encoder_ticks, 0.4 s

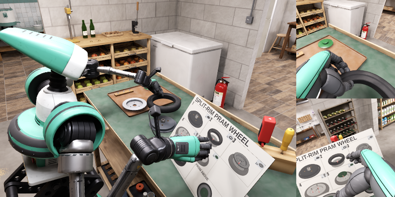R joints -15 36 77 139 79 -77 61, 376 -433 1058, 64 52 -56, 68 -73 9, 96, tips 15 -12 123, 21 106 124, 4 106 125, -13 107 122, -28 104 102. L joints 101 31 -88 97 40 -88 137, 660 80 933, 49 -31 -81, -53 -85 0, 23, tips 16 -26 124, 20 -62 125, 4 -65 125, -13 -61 122, -28 -86 110. Torso joints 172. Base. Camera -52 -812 1523, 50 72 -48, 82 -57 0
1882,2463,2919,3635,2943,1171,2742,96,15,-12,123,21,106,124,4,106,125,-13,107,122,-28,104,102,3202,2402,1042,3155,2498,1048,3604,23,16,-26,124,20,-62,125,4,-65,125,-13,-61,122,-28,-86,110,172,0,0,2048

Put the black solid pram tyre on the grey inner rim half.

1882,2464,2919,3636,2942,1171,2744,96,15,-12,123,21,106,124,4,106,125,-13,107,122,-28,104,102,3192,2337,1035,3187,2493,1067,3598,8,19,-65,107,20,-41,116,5,-55,121,-13,-56,120,-28,-86,110,171,0,0,2048
